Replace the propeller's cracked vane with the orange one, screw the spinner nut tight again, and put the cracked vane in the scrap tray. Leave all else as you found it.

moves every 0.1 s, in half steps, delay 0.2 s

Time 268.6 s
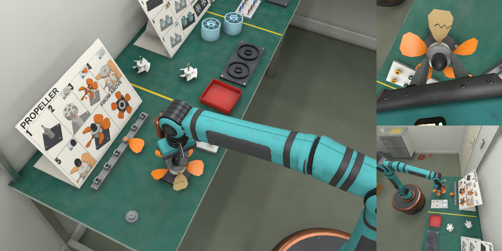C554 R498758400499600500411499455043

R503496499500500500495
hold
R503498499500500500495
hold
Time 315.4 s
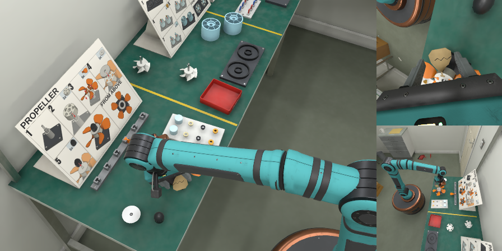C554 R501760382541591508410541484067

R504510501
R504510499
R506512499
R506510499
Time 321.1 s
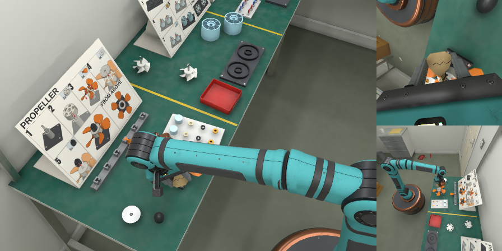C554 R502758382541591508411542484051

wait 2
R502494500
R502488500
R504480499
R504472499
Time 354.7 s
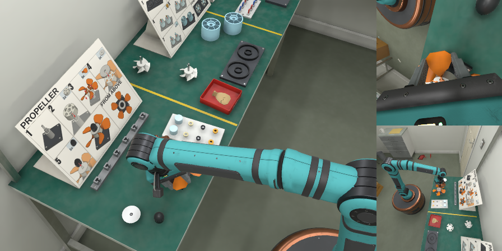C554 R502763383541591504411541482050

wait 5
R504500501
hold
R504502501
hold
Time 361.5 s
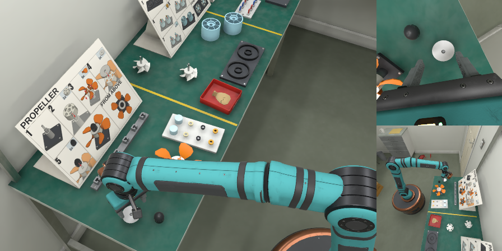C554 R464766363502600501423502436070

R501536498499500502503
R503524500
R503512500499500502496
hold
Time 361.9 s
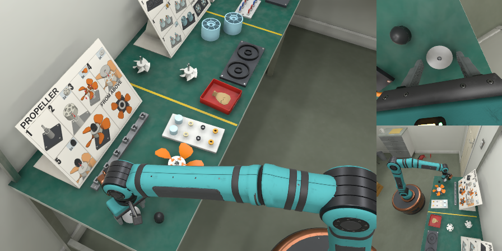C554 R463774362500600500424500435073

R502500501
R502498501500500500500
hold
hold
hold
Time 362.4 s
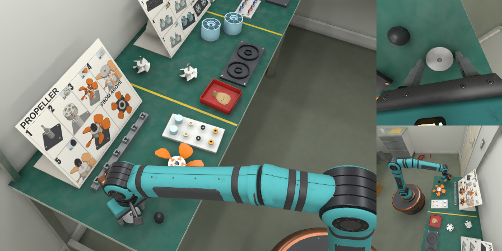C554 R463775362500600500424500435069

hold
R503496500500500500497
hold
R503496500500500500493
hold
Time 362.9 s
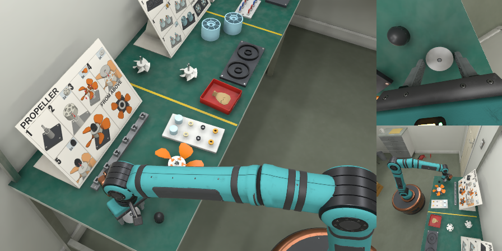C554 R463775362500600500424500435066

R503496500500500500493
hold
hold
hold
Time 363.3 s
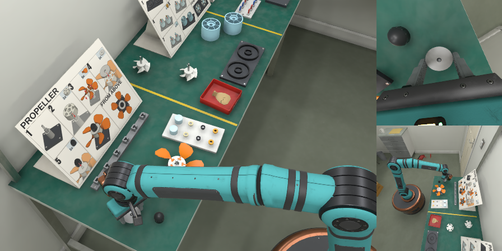C554 R463775362500600500424500435057

R502496501500500500493
R502496501500500500504
hold
hold
R503498500
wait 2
R502494501
R502490501
R500486500
R500482500
R501474498
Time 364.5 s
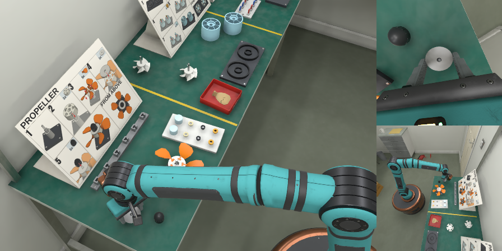C554 R463774362500600500424500435057

R503464500
R504454501
R505446504
R509440511500498500500
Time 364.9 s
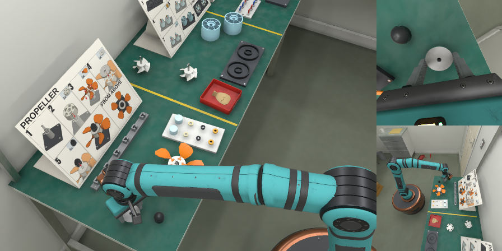C554 R463771361500600500424500435057

R514434517500496500500
R525434527499492502500
R534434535499490502500
R541438539500488500500
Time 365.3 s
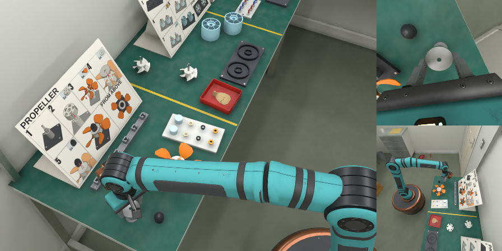C554 R464762363500600500425500434057

R546440542500486500500
R548450545500484500500
R553460549500484500500
R554474556500482500500
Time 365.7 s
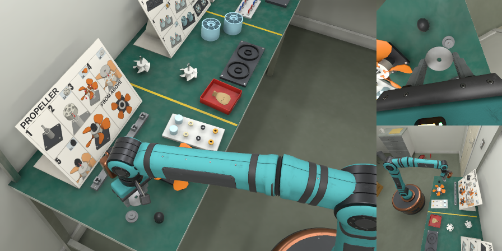C554 R469754368500600500429500430057

R557484559500482500500
R559490563500480500500
R558494563500480500500
R558496563502480499500
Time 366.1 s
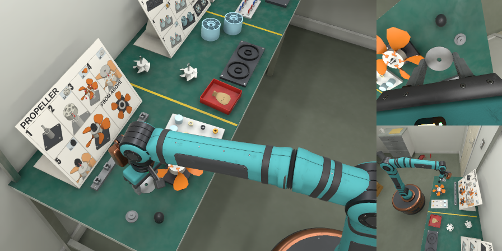C554 R478749377500600499436499423057

R558494564503480500500
R560492563503482500500
R559494562500482500500
R558496558500482500500
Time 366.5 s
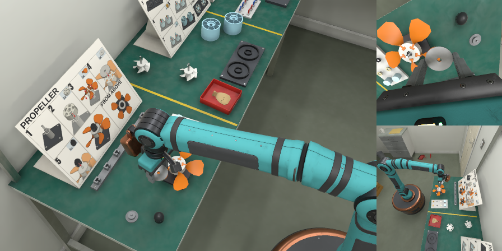C554 R487748387500600500445500416057

R554500554500482500500
R544506544502484499500
R532516535
R519524520502494499500
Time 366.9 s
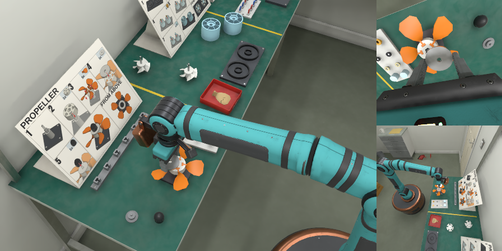C554 R495748396499600500454499411057

R512528510
R505524502
R503516501
R502510499
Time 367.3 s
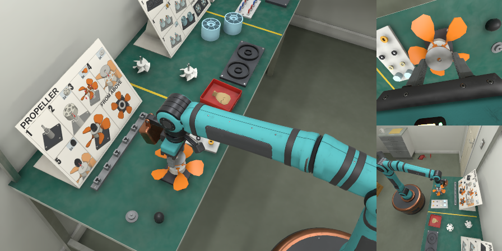C554 R498752400500600500457500410057

hold
hold
hold
hold
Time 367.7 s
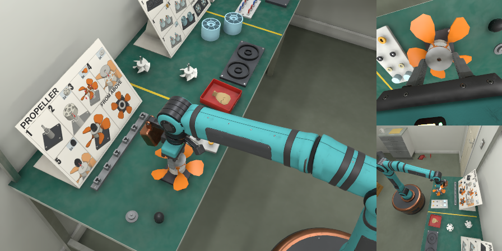C554 R498754400500600500457500410057

R500498500
R499500498
R499502498
R501504497
R502504499
R502504499
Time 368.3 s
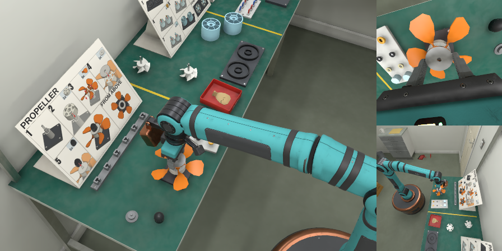C554 R498755400500600500457500410057

hold
R500504500
R500504500
R500506500
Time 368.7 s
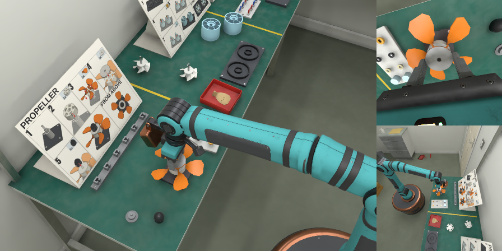C554 R498755400500600500457500410057

R502506499
R502508499
R502508499
R501508497
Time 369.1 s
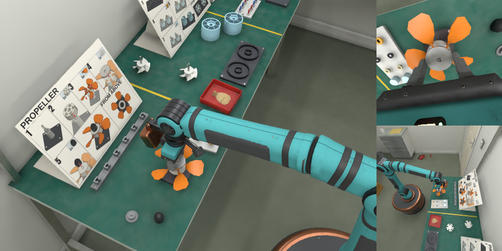C554 R498757400500600500457500410057

R501508497
R501508497
R502506499
R502506499
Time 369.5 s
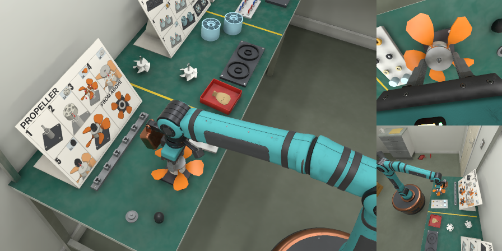C554 R498759400500600500457500410057

R504504498
R504504498
R502504499
hold
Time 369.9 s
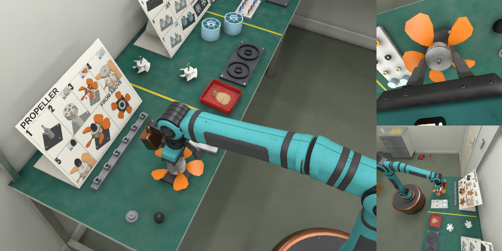C554 R498760400500600500457500410057

R500504500
R502498499
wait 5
R502498499500500500515
R502498499500500500510
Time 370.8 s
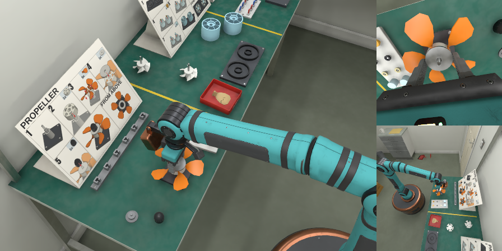C554 R498760400500600500457500410057

hold
hold
hold
hold
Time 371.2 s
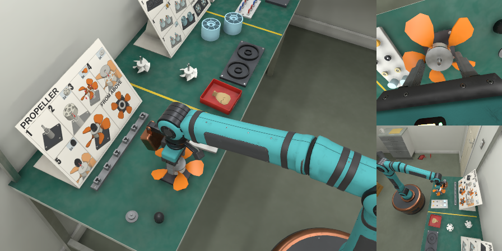C554 R498760400500600500457500410067

R500494500
R500490500
R502482499
R502476499
R504466498
R501460497500498500503
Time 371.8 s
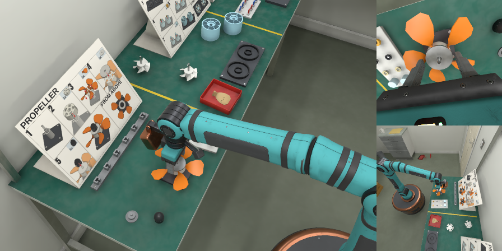C554 R498759400500600500457500410067

R499456494500496500500
R497456488500490500496
R493466477500482500500
R490476463500472500500
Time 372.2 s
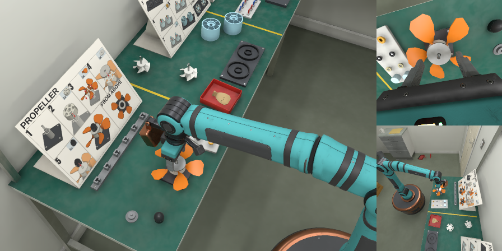C554 R498752399500600500459500409065

R487486454500464500500
R484492446500460500496
R484496444498458501500
R483500443498458501500
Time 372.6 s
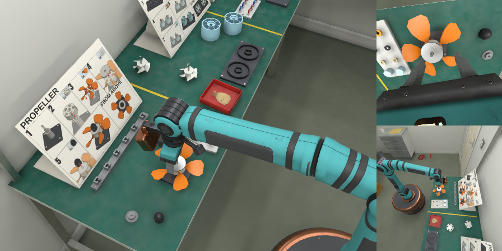C554 R496750394500600500472500404060

R484500442498456500500
R483500442500456500497
R483500443500456500500
R483498444500456500500
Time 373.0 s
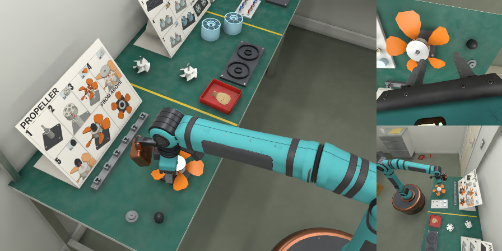C554 R493750385500600500494500400057

R482498443500458500500
R483498442500458502497
R482502443500458502507
R483508445500456502497
